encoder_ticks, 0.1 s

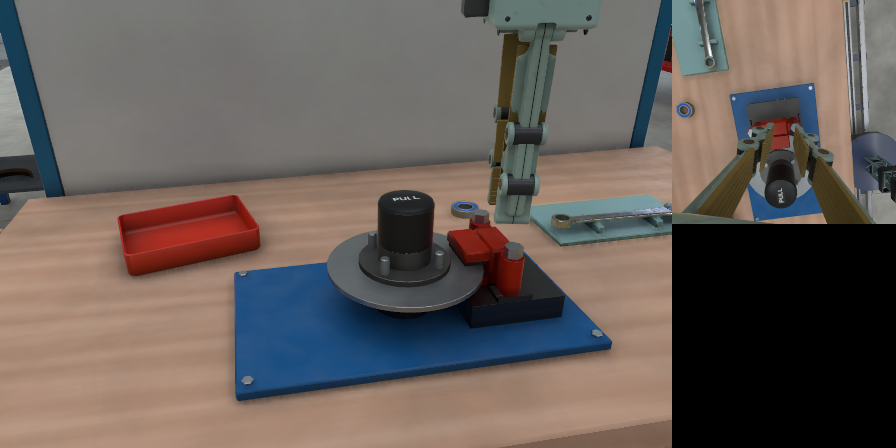R joints 43 41 94 0 46 -117, 632 -560 147, 0 0 -100, -96 27 1, 35. Torso joints 145. Camera 144 -305 372, 89 -14 -44, -16 -99 -3
2537,2513,3116,2048,2567,712,35,145

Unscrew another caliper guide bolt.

2529,2519,3102,2048,2570,936,35,145
